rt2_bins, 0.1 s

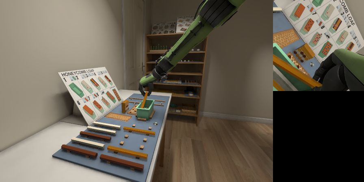R 77 -799 121, -19 -33 -92, 78 -63 6, 9, tips 15 34 125, 23 58 126, 6 58 126, -10 43 56. Base. Camera 422 -135 330, -38 -89 -25, -92 39 -1

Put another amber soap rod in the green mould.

0 129 129 124 126 130 128 255 128 128 128 128 128 128 128 128 128 128 128 128 128 128 128
